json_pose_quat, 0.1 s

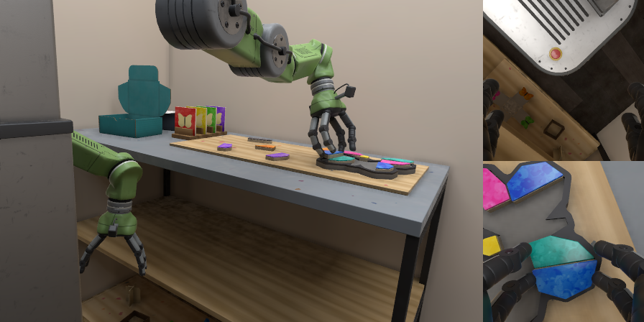R 542 -273 916, -16 -40 -90, -95 32 2, 63, tips 18 -39 147, 18 39 147, -18 38 147, -18 -38 147. L 175 152 585, -14 0 -99, -70 71 10, 126, tips 18 74 147, 18 -74 147, -18 -74 147, -18 74 147. Base. Camera -280 -544 1058, 80 55 -22, 57 -82 5
{"right": {"position": [0.542, -0.273, 0.916], "rotation": [0.184, 0.570, -0.792, 0.118], "gripper": 0.063, "thumb": [0.018, -0.039, 0.147], "index": [0.018, 0.039, 0.147], "middle": [-0.018, 0.038, 0.147], "ring": [-0.018, -0.038, 0.147]}, "left": {"position": [0.175, 0.152, 0.585], "rotation": [0.065, 0.382, -0.922, -0.027], "gripper": 0.126, "thumb": [0.018, 0.074, 0.147], "index": [0.018, -0.074, 0.147], "middle": [-0.018, -0.074, 0.147], "ring": [-0.018, 0.074, 0.147]}, "base": [0.000, 0.000, 0.000]}

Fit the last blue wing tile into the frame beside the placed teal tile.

{"right": {"position": [0.542, -0.273, 0.908], "gripper": 0.064, "thumb": [0.018, -0.040, 0.147], "index": [0.018, 0.040, 0.147], "middle": [-0.018, 0.026, 0.145], "ring": [-0.018, -0.025, 0.145]}}
